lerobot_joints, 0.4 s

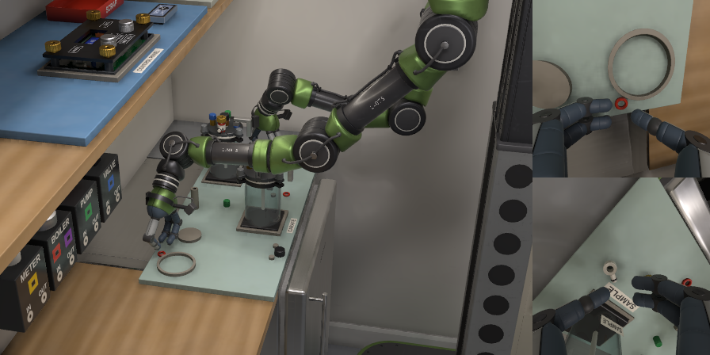R joints -11 6 102 -24 -84 -131, 532 -166 62, -5 10 -99, -77 63 11, 26, tips 0 -22 129, 12 21 131, -12 21 130. L joints -3 36 50 -49 -81 -93, 694 292 38, 3 14 -99, 20 97 15, 22, tips 0 20 130, 12 -19 131, -12 -19 130. Torso joints 699. Base. Camera 124 1795 1117, 18 -85 -49, -98 -21 0
{"right_j1.pos": -10.7, "right_j2.pos": 5.9, "right_j3.pos": 102.2, "right_j4.pos": -24.1, "right_j5.pos": -83.7, "right_j6.pos": -131.4, "right_grip.pos": 21, "right_thumb_x.pos": 0.0, "right_thumb_y.pos": -22.2, "right_thumb_z.pos": 129.4, "right_index_x.pos": 11.5, "right_index_y.pos": 20.9, "right_index_z.pos": 131.0, "right_middle_x.pos": -11.5, "right_middle_y.pos": 20.8, "right_middle_z.pos": 130.4, "left_j1.pos": -2.9, "left_j2.pos": 36.2, "left_j3.pos": 50.0, "left_j4.pos": -48.5, "left_j5.pos": -80.7, "left_j6.pos": -93.0, "left_grip.pos": 18, "left_thumb_x.pos": 0.0, "left_thumb_y.pos": 20.3, "left_thumb_z.pos": 129.8, "left_index_x.pos": 11.5, "left_index_y.pos": -19.3, "left_index_z.pos": 130.9, "left_middle_x.pos": -11.5, "left_middle_y.pos": -18.8, "left_middle_z.pos": 130.3, "t1.pos": 699.2, "forward.pos": 0.0, "left.pos": 0.0, "turn_left.pos": 0.0}

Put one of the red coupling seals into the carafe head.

{"right_j1.pos": -7.0, "right_j2.pos": 6.4, "right_j3.pos": 99.5, "right_j4.pos": -16.8, "right_j5.pos": -79.0, "right_j6.pos": -148.0, "right_grip.pos": 20, "right_thumb_x.pos": 0.0, "right_thumb_y.pos": -22.3, "right_thumb_z.pos": 129.4, "right_index_x.pos": 11.5, "right_index_y.pos": 21.0, "right_index_z.pos": 130.9, "right_middle_x.pos": -11.5, "right_middle_y.pos": 20.9, "right_middle_z.pos": 130.3, "left_j1.pos": -2.9, "left_j2.pos": 36.1, "left_j3.pos": 50.1, "left_j4.pos": -48.5, "left_j5.pos": -80.7, "left_j6.pos": -93.0, "left_grip.pos": 18, "left_thumb_x.pos": 0.0, "left_thumb_y.pos": 20.0, "left_thumb_z.pos": 129.3, "left_index_x.pos": 11.5, "left_index_y.pos": -19.1, "left_index_z.pos": 130.4, "left_middle_x.pos": -11.5, "left_middle_y.pos": -18.4, "left_middle_z.pos": 130.3, "t1.pos": 699.2, "forward.pos": 0.0, "left.pos": 0.0, "turn_left.pos": 0.0}
